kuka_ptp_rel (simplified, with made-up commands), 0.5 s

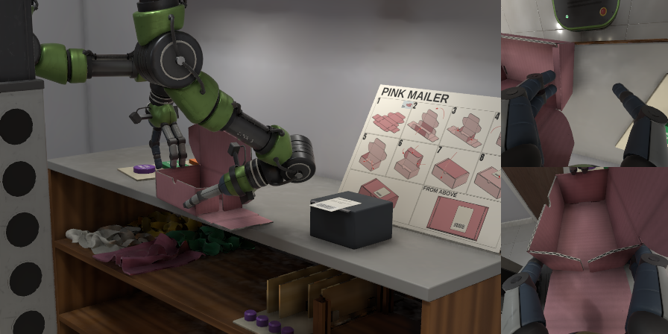R joints 14 2 57 40 -113 -32, 348 -96 29, 12 85 -51, 99 -14 0, 121, tips 0 -68 146, 12 73 148, -12 68 148. L joints -21 -9 98 -27 -94 -78, 381 127 72, -3 -21 -98, 15 97 -21, 84, tips 0 51 145, 12 -50 147, -12 -50 147. Torso joints 827. Base. Camera -735 -1424 476, 65 73 -21, 75 -67 0

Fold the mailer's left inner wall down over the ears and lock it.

R: PTP_REL {A1 0.00, A2 0.04, A3 -0.06, A4 -0.01, A5 0.02, A6 -0.01}
R: GRIP(106.3)
R: SET_middle({middle_x 0.0, middle_y 1.2, middle_z 0.0})
L: PTP_REL {A1 0.14, A2 0.15, A3 -1.33, A4 0.03, A5 1.11, A6 0.41}
L: GRIP(84.3)
L: SET_index({index_x 0.0, index_y -2.2, index_z 0.1})
L: SET_middle({middle_x 0.0, middle_y -2.8, middle_z -0.2})
